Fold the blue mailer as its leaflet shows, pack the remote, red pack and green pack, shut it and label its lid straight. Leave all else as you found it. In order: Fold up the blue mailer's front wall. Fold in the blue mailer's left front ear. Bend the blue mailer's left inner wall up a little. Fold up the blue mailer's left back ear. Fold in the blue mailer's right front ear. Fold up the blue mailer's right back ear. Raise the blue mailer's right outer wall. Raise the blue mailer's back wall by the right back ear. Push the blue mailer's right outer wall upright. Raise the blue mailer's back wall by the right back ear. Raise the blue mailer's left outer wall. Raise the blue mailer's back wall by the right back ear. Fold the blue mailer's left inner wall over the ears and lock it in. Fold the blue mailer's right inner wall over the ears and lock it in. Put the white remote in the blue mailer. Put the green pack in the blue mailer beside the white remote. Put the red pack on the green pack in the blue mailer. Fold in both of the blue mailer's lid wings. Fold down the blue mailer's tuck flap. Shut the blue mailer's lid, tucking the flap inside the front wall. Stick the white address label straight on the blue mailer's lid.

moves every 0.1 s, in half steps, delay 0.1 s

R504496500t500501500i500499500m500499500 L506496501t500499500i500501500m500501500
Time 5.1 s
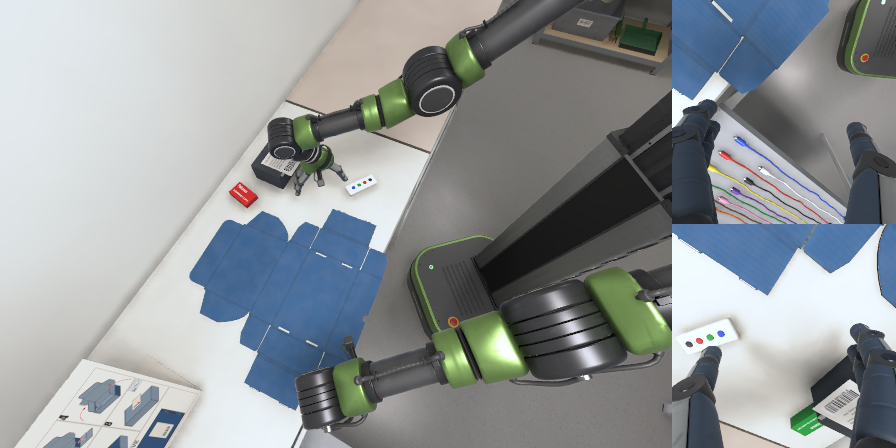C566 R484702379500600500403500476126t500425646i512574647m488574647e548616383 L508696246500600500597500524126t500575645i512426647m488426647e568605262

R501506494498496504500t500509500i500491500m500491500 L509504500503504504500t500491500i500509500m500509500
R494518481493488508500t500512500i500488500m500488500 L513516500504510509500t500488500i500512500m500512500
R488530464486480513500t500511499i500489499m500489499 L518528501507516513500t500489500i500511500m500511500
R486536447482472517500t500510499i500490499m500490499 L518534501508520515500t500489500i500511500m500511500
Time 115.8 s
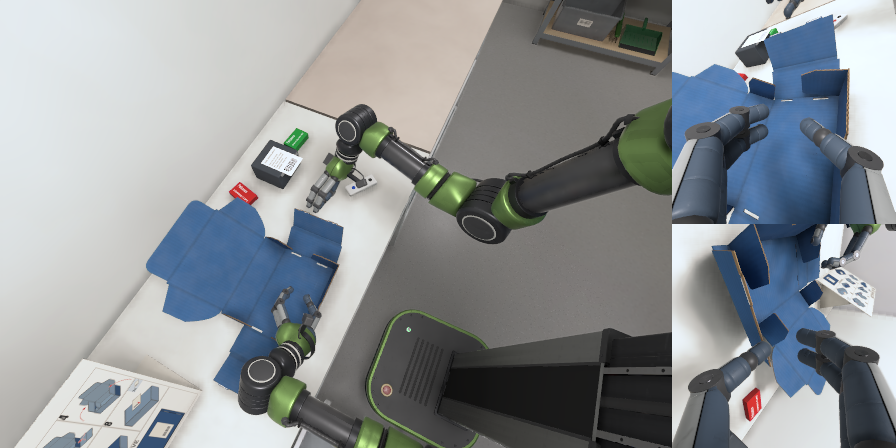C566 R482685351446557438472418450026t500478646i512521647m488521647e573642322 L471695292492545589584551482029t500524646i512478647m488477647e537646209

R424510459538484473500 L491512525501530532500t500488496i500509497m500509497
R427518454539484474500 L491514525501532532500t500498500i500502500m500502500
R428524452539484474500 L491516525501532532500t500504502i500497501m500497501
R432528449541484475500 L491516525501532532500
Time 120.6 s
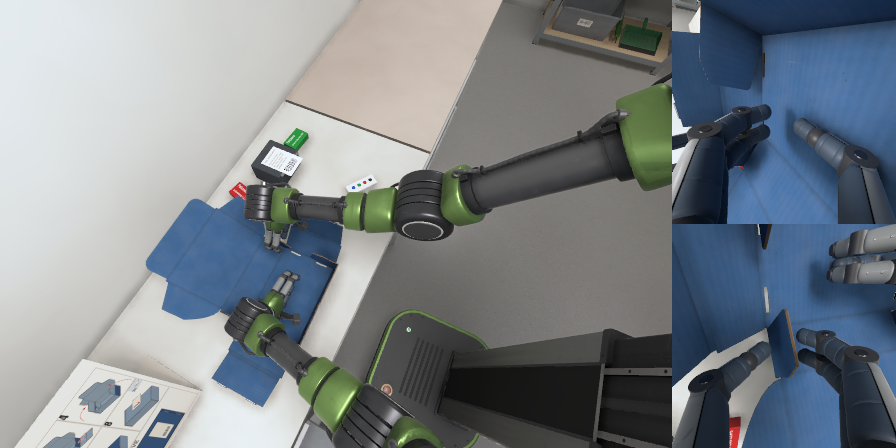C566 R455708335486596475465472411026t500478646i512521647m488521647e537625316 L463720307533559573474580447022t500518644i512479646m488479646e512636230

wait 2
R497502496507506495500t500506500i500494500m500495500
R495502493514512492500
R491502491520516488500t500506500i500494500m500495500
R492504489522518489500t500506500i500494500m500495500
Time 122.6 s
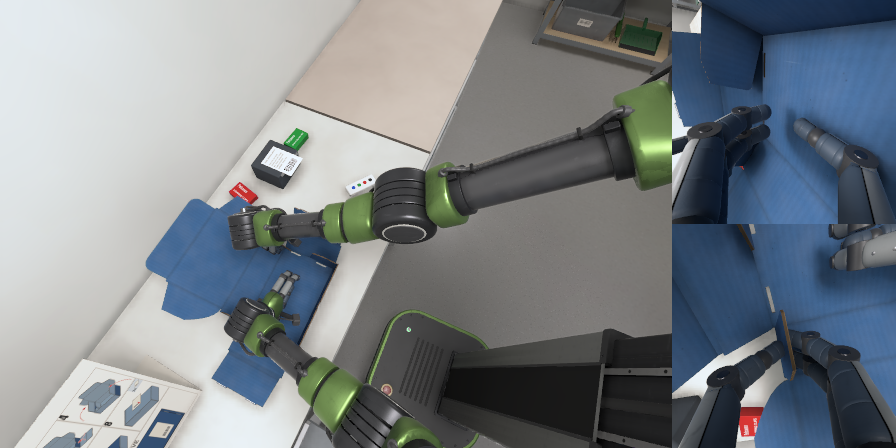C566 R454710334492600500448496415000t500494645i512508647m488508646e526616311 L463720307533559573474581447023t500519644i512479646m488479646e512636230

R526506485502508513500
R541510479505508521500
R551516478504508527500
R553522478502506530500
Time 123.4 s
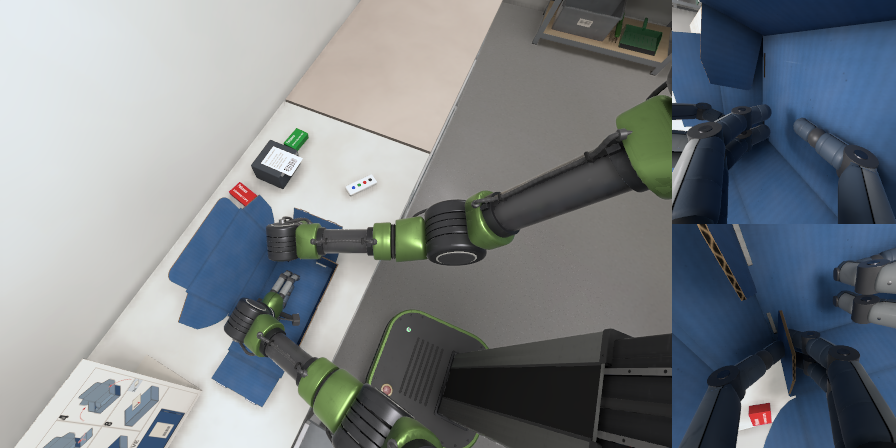C566 R463713330469595503445485418000t500494645i512508648m488508646e554637307 L462719307533559573474581447023t500519644i512479646m488479646e512636230

R518520492498500512500t500520489i500479489m500482491
hold
hold
R505506496
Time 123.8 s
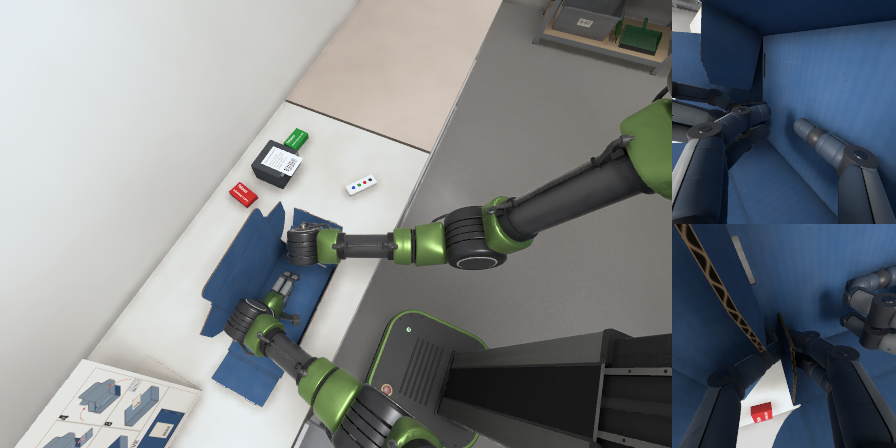C566 R466716329459591503447479418000t500494645i512508648m488508646e563641306 L462719307533559573474581447023t500519644i512479646m488479646e512636230

hold
L507520495t500540501i500496500m500496500
R504508497 L507510495t500549498i500487500m500488500
R501512498 L507494495t500555496i500480500m500480500
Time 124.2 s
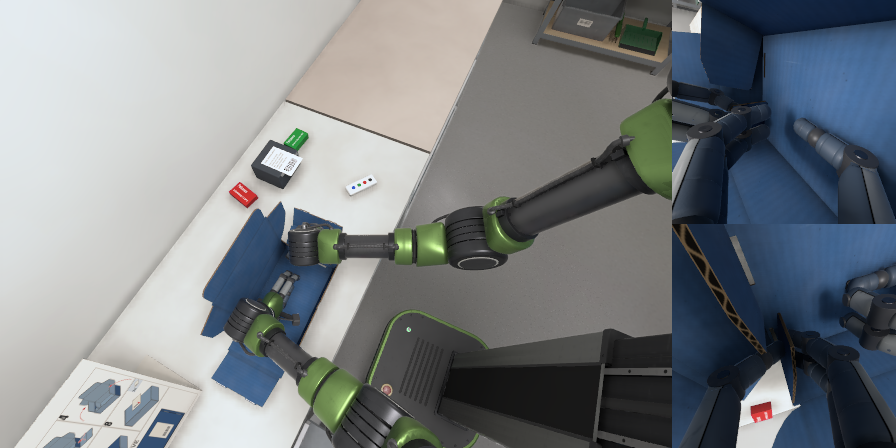C566 R466717329459591503447479418000t500494645i512508648m488508646e563641306 L463719307533559573474581447026t500520644i512477646m488477646e512636230

L507472492502498496500t500562493i500475500m500475500
Rt500519490 L507454488501496494500t500562490i500473500m500473500
L507448479499488488500t500561486i500473500m500472500
Rt500518491i500481490m500478489 L508450468501482482500t500559480i500474499m500471499
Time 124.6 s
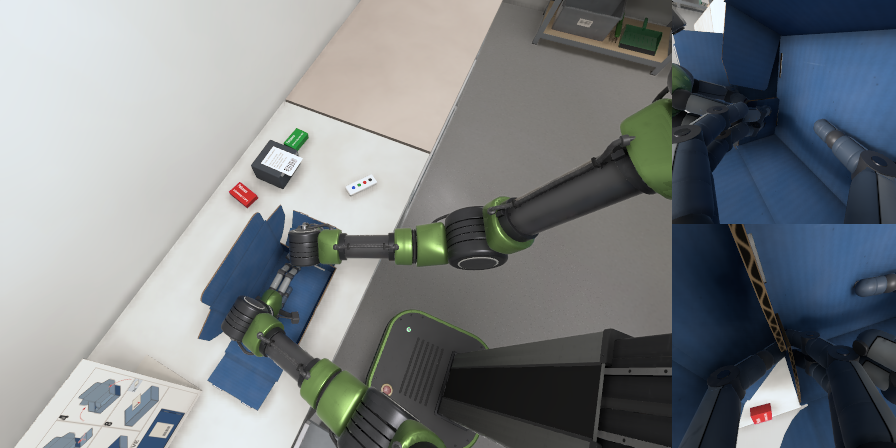C566 R466717328459591502447479418000t500495644i512507647m488511647e563641306 L463714308533558574474581448076t500545646i512452647m488453647e514637228

L508458456499474477500t500546481i500479498
L506466447499468472500t500533483i500491499m500492499
L506472442500464470500t500520487
L504474443501462469500t500509494
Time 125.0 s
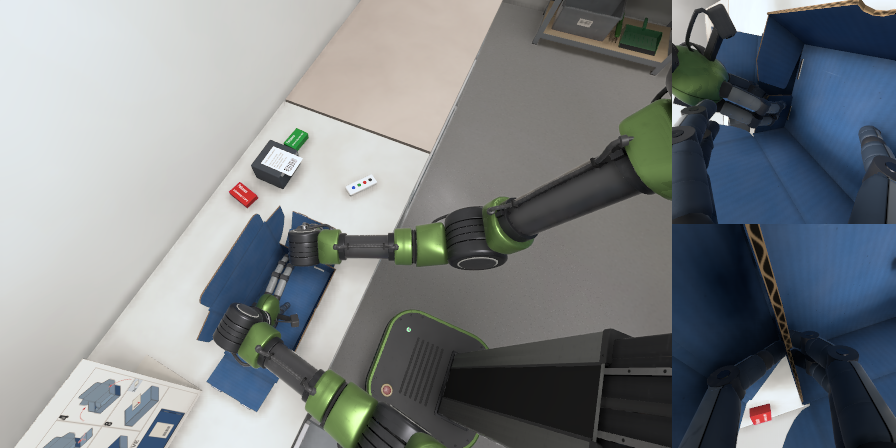C566 R466717328460591502447478418000t500495644i512507647m488511647e563641306 L463705303530555578488583445126t500589637i512425646m488425646e519640223

L505472446503462470500t500499501
L504472447502462471500t500483512
L505474448502464471500t500479513
L504476450502464471500t500482510
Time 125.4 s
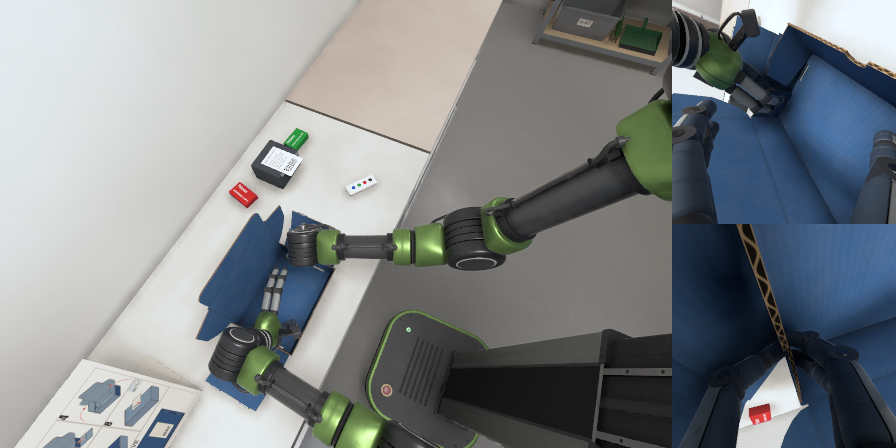C566 R466717328460591502447479418000t500495644i512507647m488510646e563641306 L463701294521551583513583446126t500594635i512425646m488425646e524643217

L503478449503466474500t500490505
L503482449503468474500
L502482451502468476500
Rt500517492m500478489 L502484454502468476500
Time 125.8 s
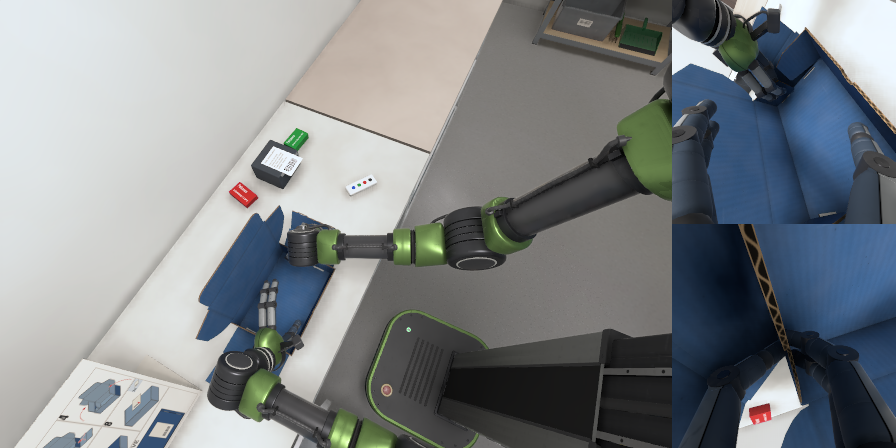C566 R466717328460591502447479418000t500495644i512507647m488510646e563641306 L463697285511547587537580452126t500576645i512425646m488425646e530645212

L502484454501470478500
L503486456501470478500
L503488456501472478500
L504490459502474480500
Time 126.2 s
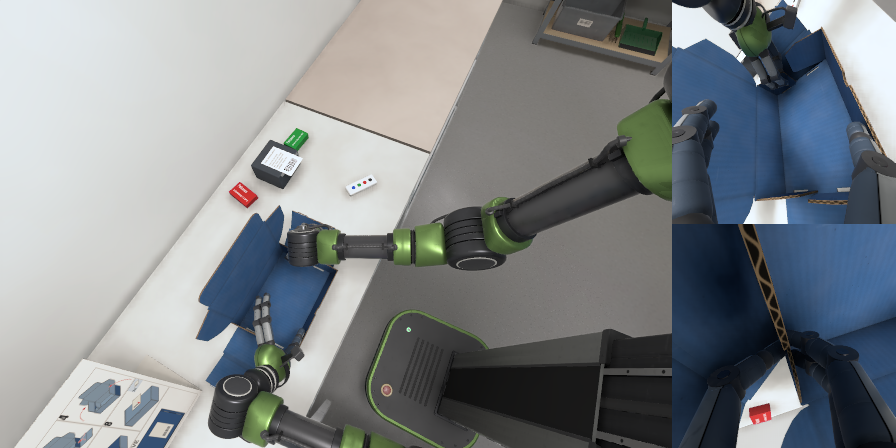C566 R466717328460591502447479418000t500495644i512507647m488510646e563641306 L463695279503546589552575459126t500575646i512425646m488425646e533646209

L503488461502474480500
L504490463501476482500
L503490465501476482500
Rm500477488 L502490467501478485500
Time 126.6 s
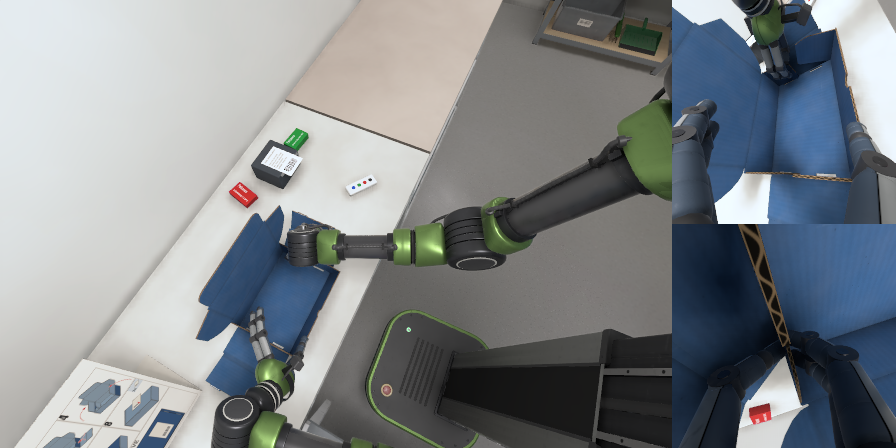C566 R466717328460591502447479418000t500495644i512507647m488510646e563641306 L463693272495546589565569468126t500575646i512425646m488425646e537646207

L504492468501480485500
L504492472502482488500
L502494476501484489500
L503494481500488491500
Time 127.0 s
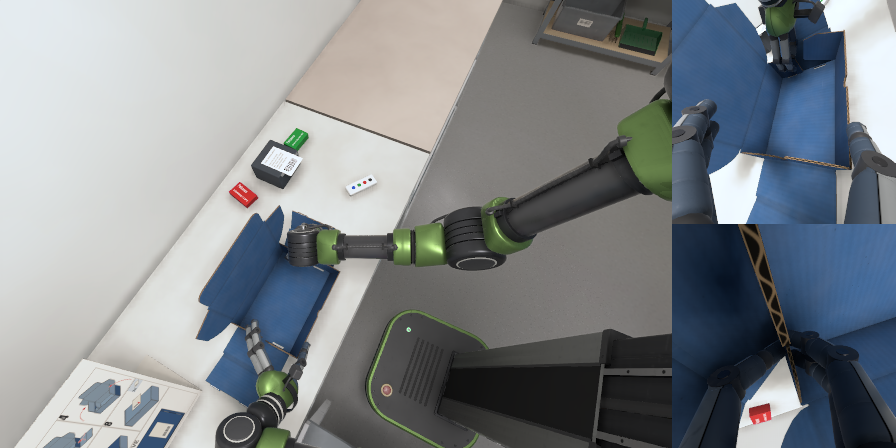C566 R466717328460591502447479418000t500495644i512507647m488510646e563641306 L463692267489546588574563477126t500575646i512425646m488425646e541646206

L502496483500490491500
L502496488499492493500
L501496489501492494500
L502496492
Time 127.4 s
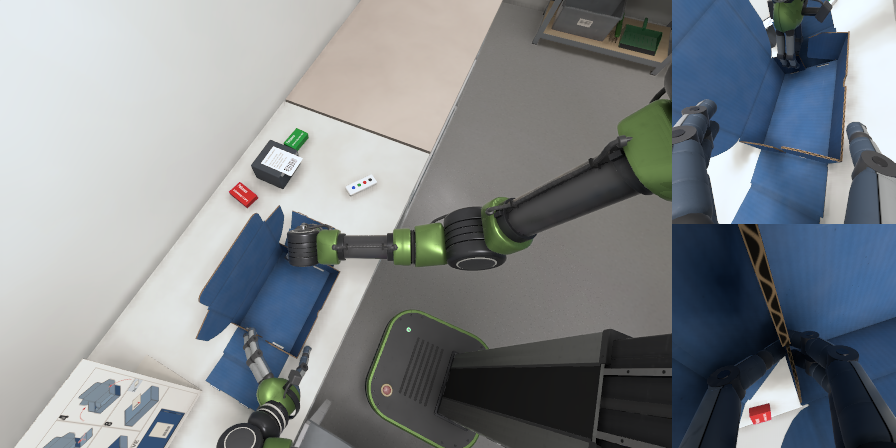C566 R466717328460591502447479418000t500495644i512507647m488510646e563641306 L463691264485546588578559482126t500575646i512425646m488425646e542647205

L502496492502494496500
hold
L502498496
Rt500516493 L501500498498498499500
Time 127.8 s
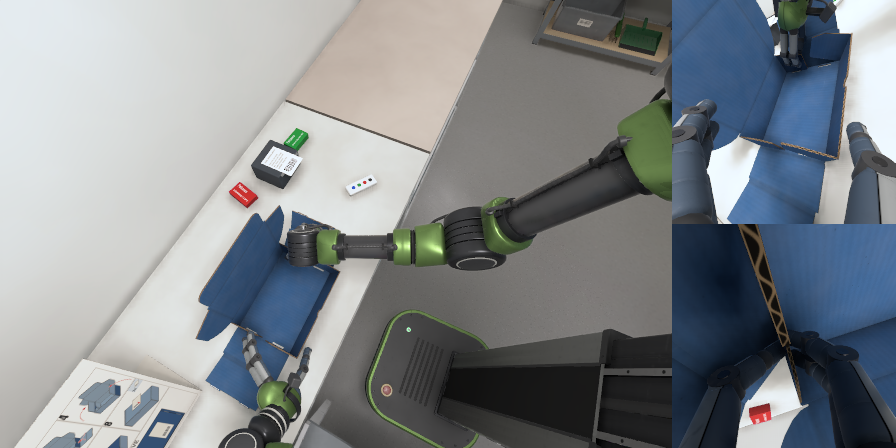C566 R466717328460591502447479418000t500495644i512507647m488510646e563641306 L463691263483546587580558485126t500575646i512425646m488425646e543647205

L503500499
hold
L502500501500500500500
hold
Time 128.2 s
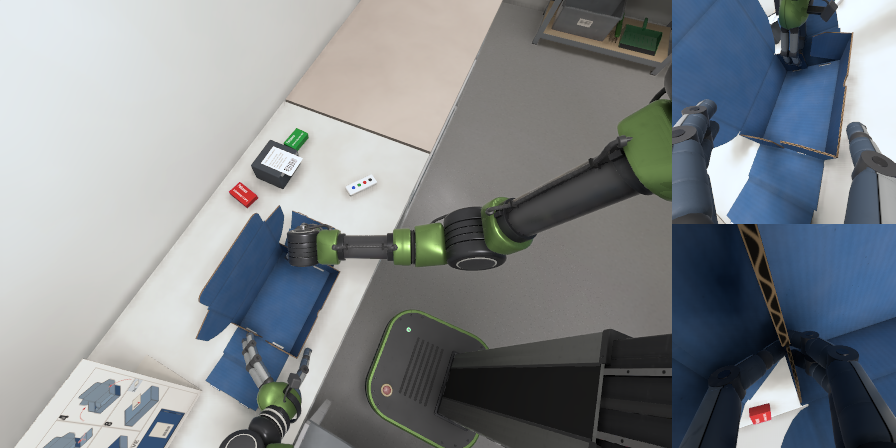C566 R466717328460591502447479418000t500495645i512507647m488510646e562641306 L463691262483546587581557485126t500575646i512425646m488425646e543647205

L502498501
Rm500476487
L500502500498502499500
L495524497493510492500
L488550496488518484500
L482570495483526477500
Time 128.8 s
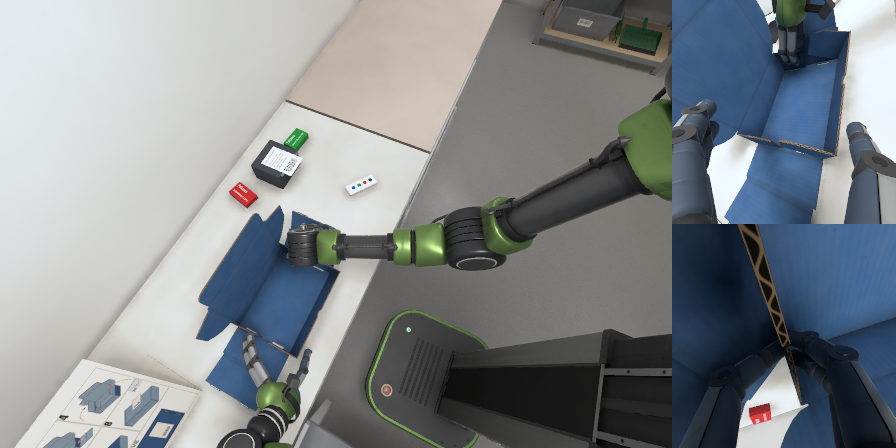C566 R466717328460591502447479418000t500494645i512507647m488510646e562641306 L463693262486548587581555482126t500575646i512425646m488425646e542647205

L480578496479528475500
L478570499480524473500
L478560502483518473500
L478552506484512471500
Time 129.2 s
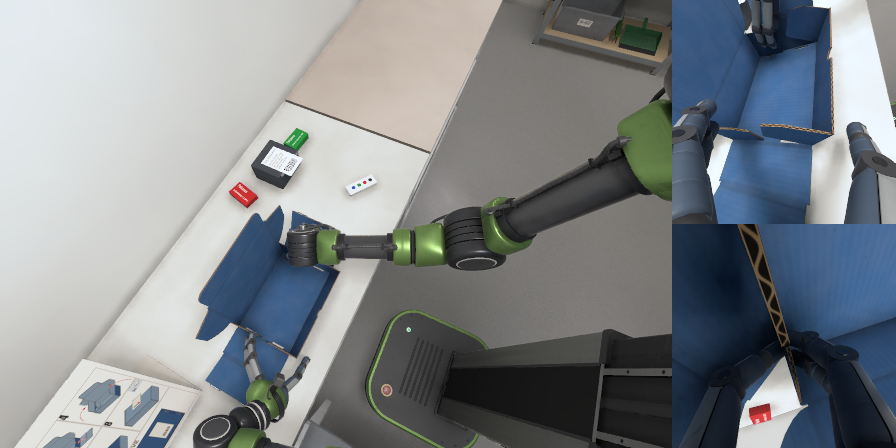C566 R466717328460591502447479418000t500494645i512507647m488510646e563641306 L459705261505557582585542466126t500575646i512426646m488425646e526644208

L479546509486510472500
L478534511
L478522515
L477514517
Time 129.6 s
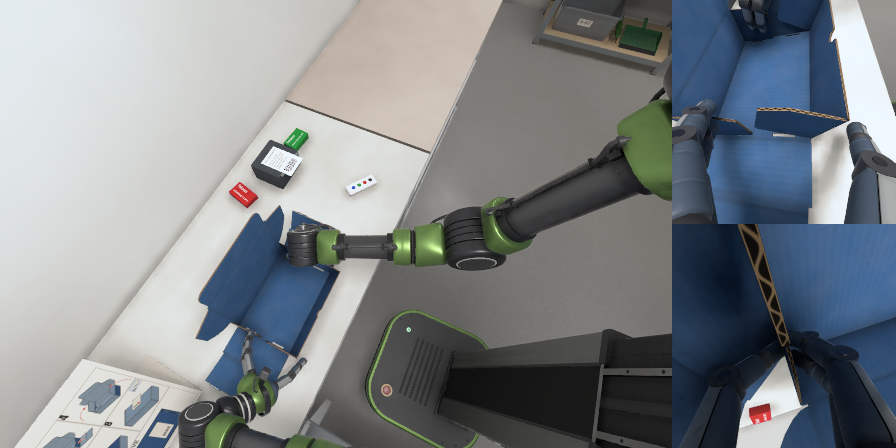C566 R466717328460591502447479418000t500494645i512507647m488510646e563641306 L456712263517560578587527460126t500575646i512426646m488425646e510639211

L479510518498500499500
L481512519
L485518519
L487524516
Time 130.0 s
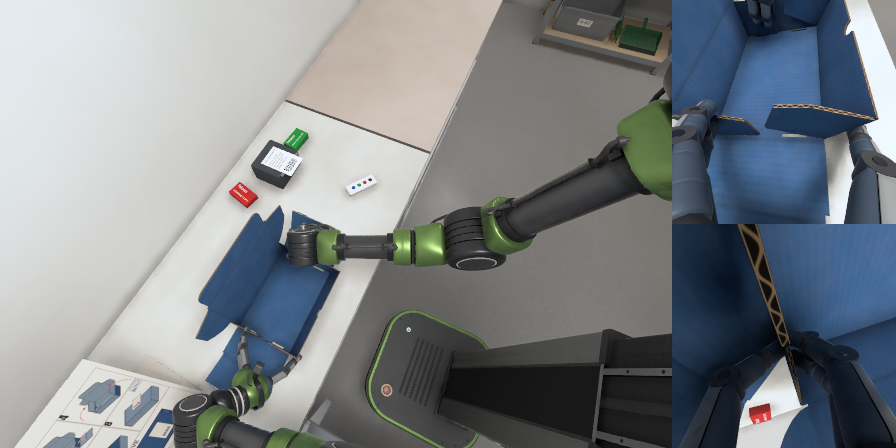C566 R466717328460591502447479418000t500494645i512507647m488510646e563641306 L452714265518561578587526459126t500575646i512426646m488425646e502635214

L493526510
L497524505i500502501m500502501
Lm500504502
L504514500i500506503m500506503
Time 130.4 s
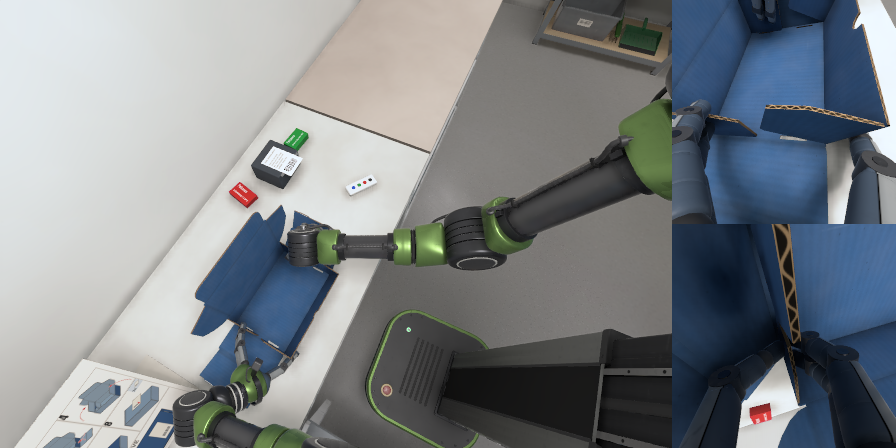C566 R466717328459591502447479418000t500494645i512507647m488509646e562641306 L450717267517560579587529459126t500575646i512421644m488421644e496631215

Li500508504m500508504
Li500510504m500509504
Li500512505m500511504
L507510499494496490500i500512505m500511504
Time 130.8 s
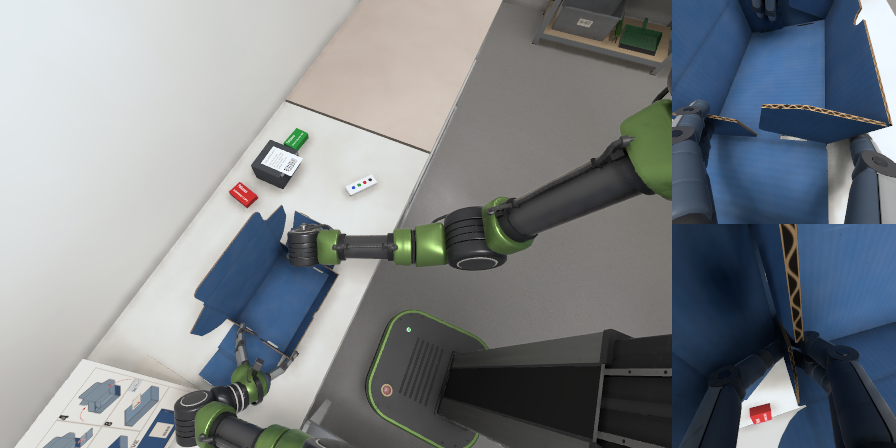C566 R466717328460591502447479418000t500494645i512507647m488509646e562641306 L450717267516559579586531459126t500575646i512420644m488421645e496631215

L511508506492488486500i500513505m500512504
L515506510492480482500i500513505m500512504
L518506517491472479500i500514505m500513504
L519506519494470478500
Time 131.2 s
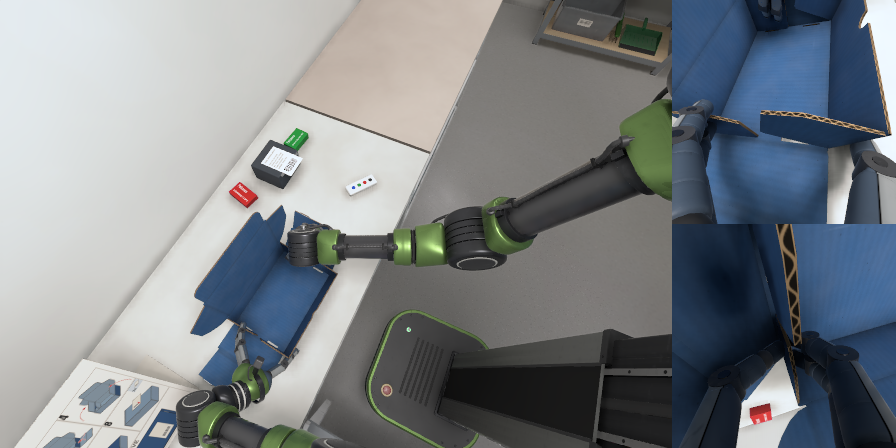C566 R466717328460591502447479418000t500494645i512507647m488509646e562641306 L450716268512560579589530464126t500576645i512423645m488423645e499632215

Rt500515493i500480489m500476486 L519506519494468478500i500513504m500513504
L518506521494466478500t500499500m500513505
L515506522494466478500m500514505
L515506522496466478500i500506502
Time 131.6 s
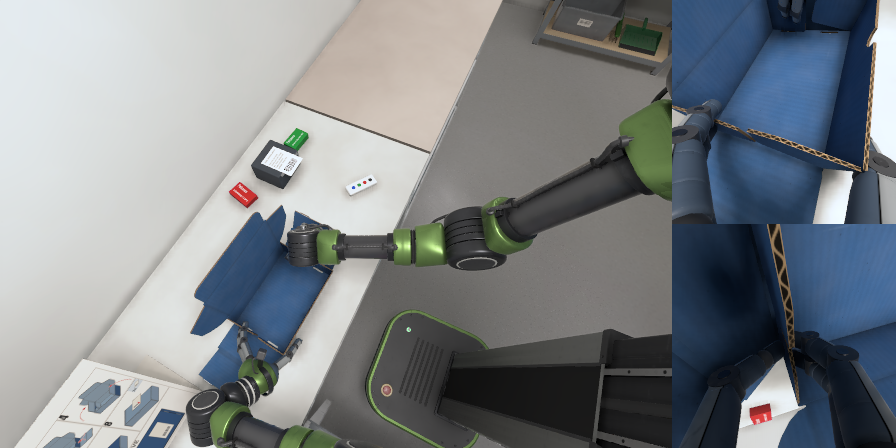C566 R466717328460591502447479418000t500494645i512507647m488509646e562641306 L451716272502561580595524480126t500575645i512431648m488423645e507637214

L513506523498468478500i500503502m500515506
L511506522500468479500i500498500
L507506517i500495499m500516506
L508508511499486486500i500493498m500516506
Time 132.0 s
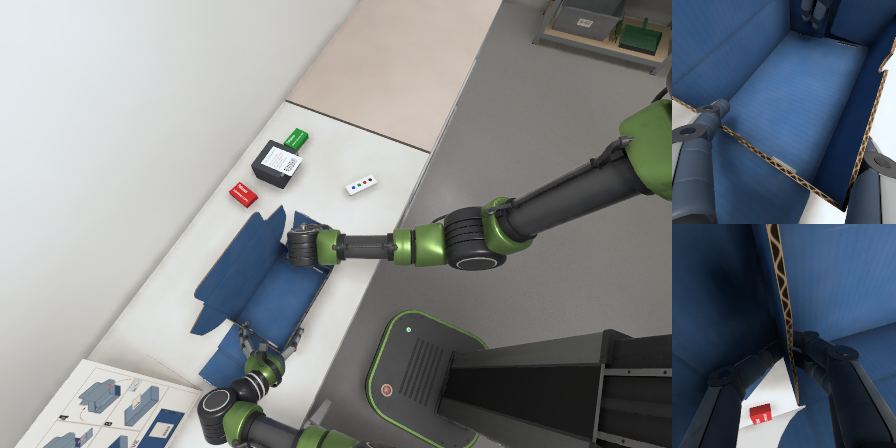C566 R466717328460592502447479418000t500494645i512507647m488509646e562641306 L452715275492561579598517497126t500575645i512437650m488423646e514640213

Li500491497m500517506
L505508503499498490500i500489496m500518506
Li500488496m500519506
Li500486495
Rt500512495i500485492m500482490 Lt500498501i500485494m500520506
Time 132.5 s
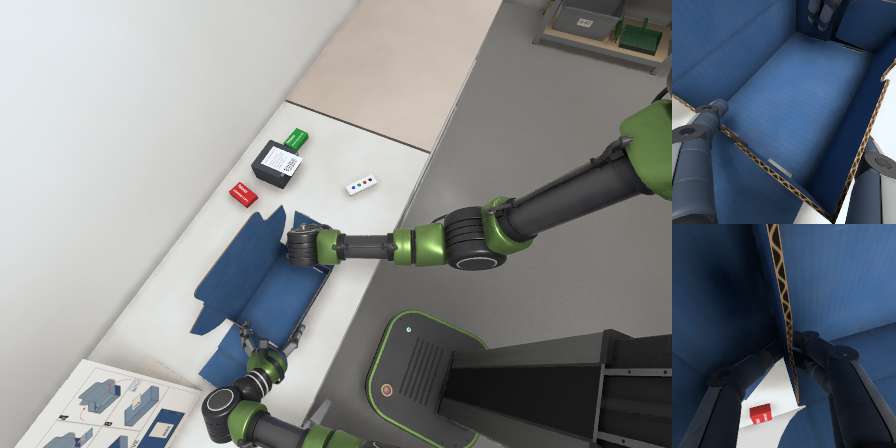C566 R466717328460591502447479418000t500494645i512507647m488509646e562641306 L452715276490562578599516500126t500576645i512435650m488423646e516641213

Rt500504499i500495498m500493498 Li500484493m500521506
Rt500499500i500501500m500501500 Li500483492m500522506
R504506502t500498500i500502500m500502500 Li500482492m500523507
R504502502t500497500i500503500m500503500 Li500480491m500524507
R506488501t500496499i500503499m500503499 Lt500499501i500480491m500525508
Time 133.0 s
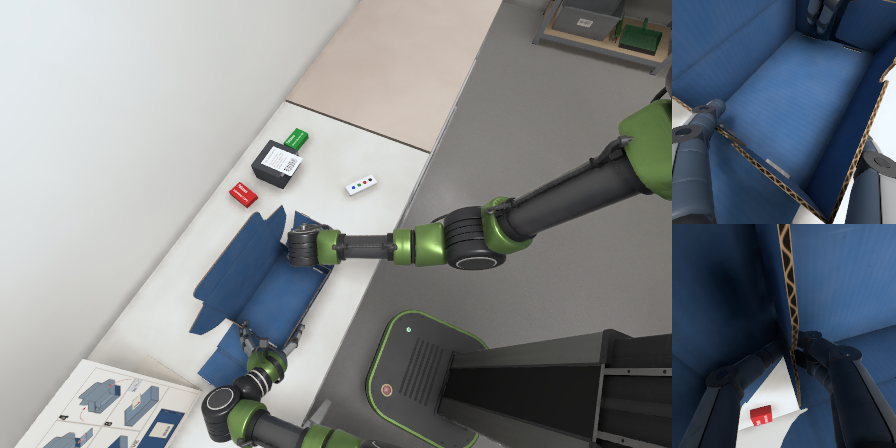C566 R466718328460592502447479418002t500492645i512510648m488512647e562641306 L452715276490562578599516500126t500575645i512433649m488421645e516641213

R513474500t500488500i500511499m500511500 Li500479490m500526508
R521458500498500499500i500511499m500512500 Li500478490m500528508
R526444498496500500500i500507499m500508500 Li500479490m500529509
R526424503490500501500t500496500i500502500m500499500 Li500479489m500531508
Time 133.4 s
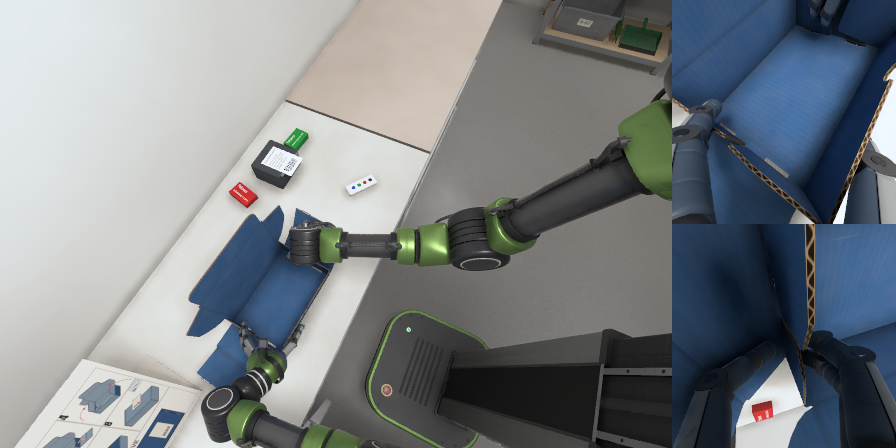C566 R469712328460592501447478418024t500481645i512520646m488523646e566642306 L452715276490562578599515500126t500575646i512428648m488420644e516641213

R527406510484502505500i500499500m500496500 Li500480489m500532509
R527390526477502508500 Lt500499500m500534509
R533388540473502513500t500501500i500500501m500499500 Lm500534509
R540398556469500515500t500504499i500498500m500497499 Lt500499500i500482490m500534508
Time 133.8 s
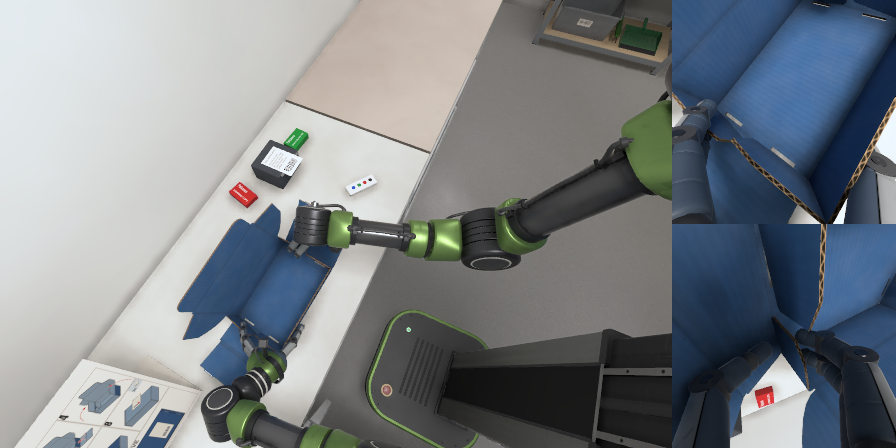C566 R472697331457590492447468422025t500480645i512520647m488522647e572644308 L452716276491562578599514500126t500576645i512425646m488423645e515641213

R551416566467500519500t500507498i500495499m500494498 Lm500533508
R558442573466500520500t500506498i500495498 Lm500532507
R565466574466500520500t500496501i500501500m500499500 Li500482491
R565490569468500521500t500493502
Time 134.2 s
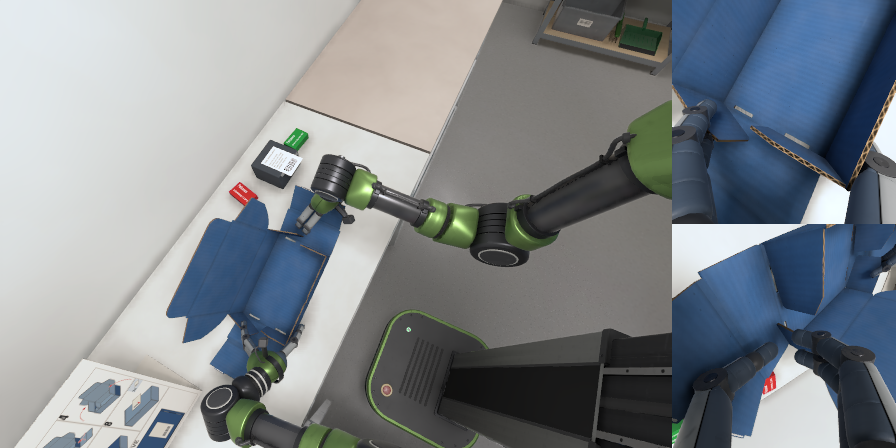C566 R479686340449584479450452428014t500486643i512516645m488517645e578645310 L452716276491562578599514500126t500575646i512426646m488426646e515641213

R564510562468502521500t500492502m500502501
R562530549470502522500t500495502
R557546538470502522500t500497501
R552562521469502524500 Li500482490
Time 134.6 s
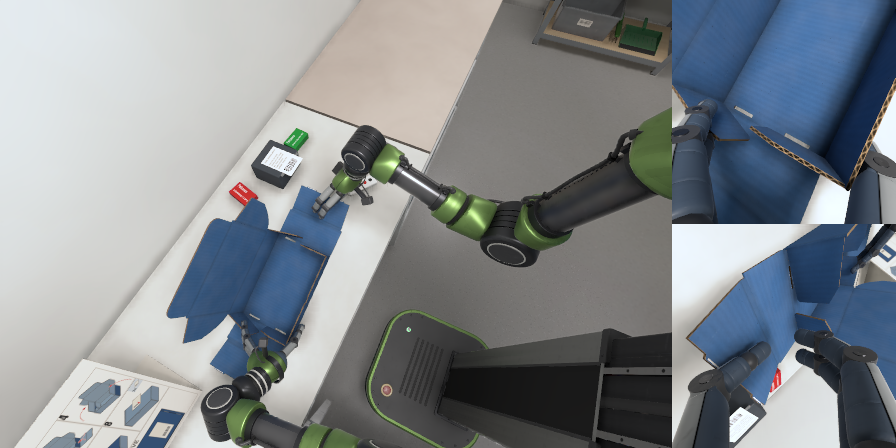C566 R489688349440572465457434438025t500477646i512519646m488519646e585646311 L452716276491562578599514500126t500574646i512426647m488426647e515640213

R547574505471502525500t500501500
R542590486471504525500t500501500 Lt500501500
R535602469471504525500 Li500482490
R527602458471504523500t500501499
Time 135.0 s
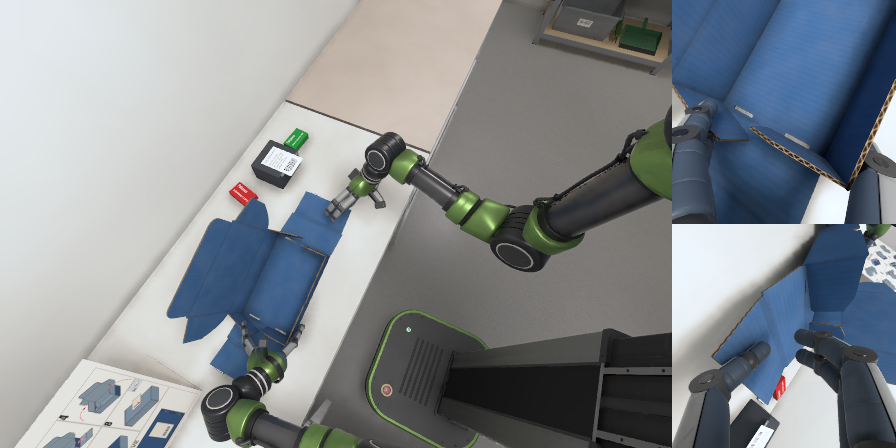C566 R495699350431557455466420451024t500478646i512519646m488519646e590647308 L452716276491562578599514500126t500575646i512426647m488427647e515641213

R522592455477506522500
R514562466485504515500t500501499 Lt500499500m500530507
R509534480
hold
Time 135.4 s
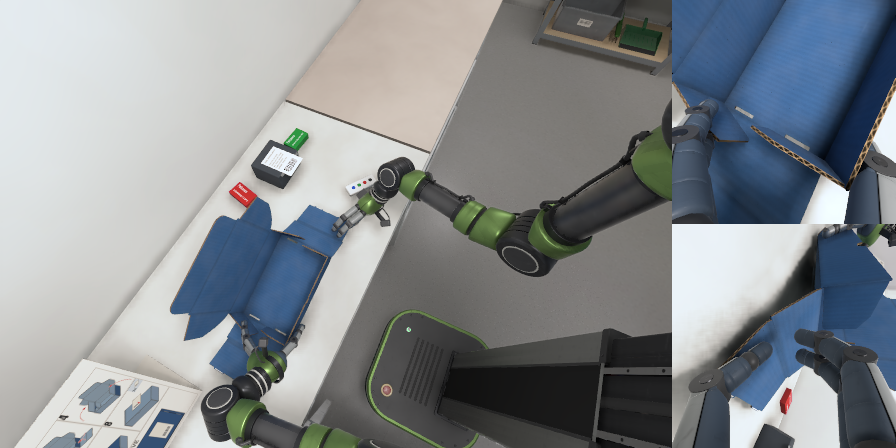C566 R498713343425543450475411462022t500480645i512519646m488519646e593647306 L452716276491562578599514500126t500575645i512427647m488426647e515641213

Rt500500501 Li500481489
hold
hold
R501500498 Lm500530507
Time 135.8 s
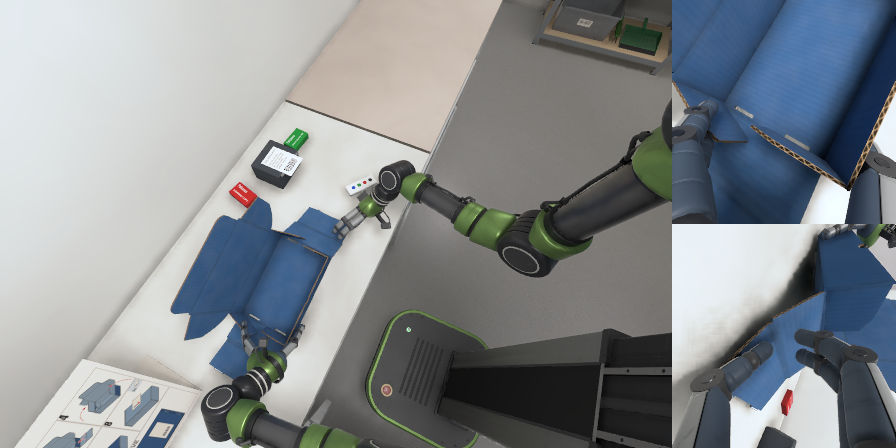C566 R499713343425543450475411462022t500480646i512519646m488519646e593647306 L452716276491562578599514500126t500575645i512427647m488426647e515641213

Rt500499500
hold
R504500497 Li500480490
Lt500499501
Rt500498500
Li500480489
Lm500530506
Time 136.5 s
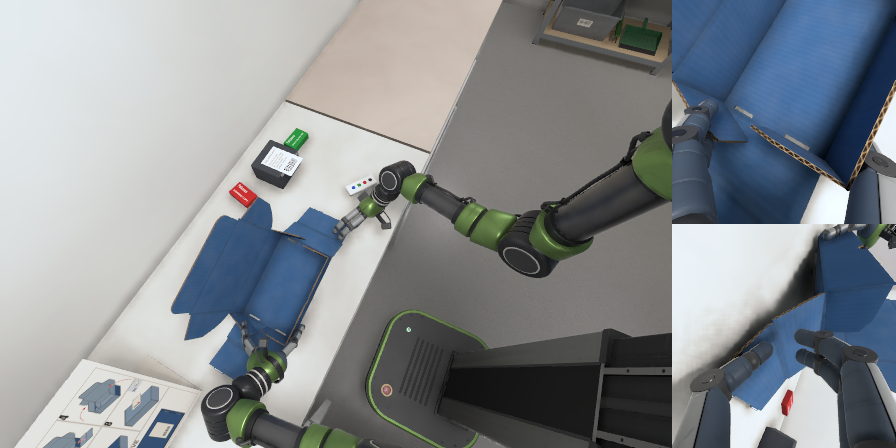C566 R499714343425543450475411462022t500480645i512519646m488519646e594647306 L453716276491562578599514500126t500575646i512427647m488426647e515641213

hold
Rt500499501 Lt500499500i500479489
L504498497501504498500
L501492489502514501500
L501486485502520505500
